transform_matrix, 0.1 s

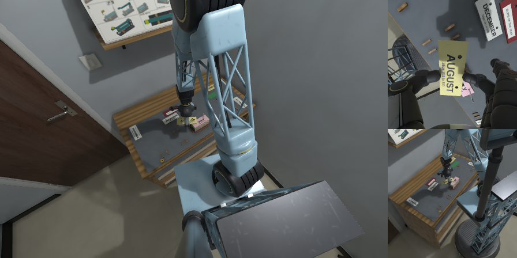R 514 84 972, 0 0 -100, 97 -23 0, 46, tips 0 -37 160, 30 95 176, 0 32 160, -30 97 176. Base. Camera 4 185 1736, 48 -14 -86, -28 -96 0
matrix: 0.232 0.973 0.003 0.514 0.973 -0.232 0.000 0.084 0.000 0.003 -1.000 0.972; gripper: 0.046; thumb: 0.000 -0.037 0.160; index: 0.030 0.095 0.176; middle: 0.000 0.032 0.160; ring: -0.030 0.097 0.176
base: 0.000 0.000 0.000

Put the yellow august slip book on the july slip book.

matrix: 0.025 1.000 0.003 0.523 1.000 -0.025 -0.001 0.042 -0.001 0.003 -1.000 0.971; gripper: 0.031; thumb: 0.000 -0.033 0.159; index: 0.030 0.095 0.177; middle: 0.000 0.026 0.158
